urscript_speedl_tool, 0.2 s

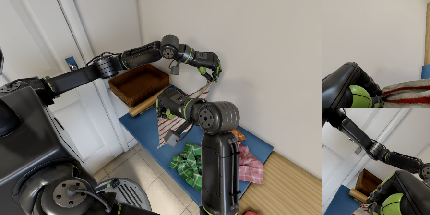R -13 387 348, -26 90 35, -55 -43 72, 0, tips 14 38 125, 25 48 125, 3 48 126, -13 48 122, -28 49 109. L 195 391 531, 44 89 11, -88 41 22, 0, tips 15 -39 125, 19 -52 126, 3 -48 126, -12 -47 121, -27 -49 109. Base. Camera 669, -3 72 69, 100 4 0

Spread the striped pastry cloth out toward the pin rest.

speedl(in_tool([0.000, 0.000, 0.000, 0.00, 0.00, 0.00]), a=5) # right
rq_move(255) # right
set_thumb([0.000, 0.000, 0.000]) # right
set_index([0.000, 0.000, 0.000]) # right
set_middle([0.000, 0.000, 0.000]) # right
set_ring([0.000, 0.000, 0.000]) # right
set_little([0.000, 0.000, 0.000]) # right
speedl(in_tool([0.000, 0.000, 0.000, 0.00, 0.00, 0.00]), a=5) # left
rq_move(254) # left
set_thumb([0.000, 0.000, 0.000]) # left
set_index([0.000, 0.000, 0.000]) # left
set_middle([0.000, 0.000, 0.000]) # left
set_ring([0.000, 0.000, 0.000]) # left
set_little([0.000, 0.000, 0.000]) # left
set_base([0.000, 0.000, 0.00])
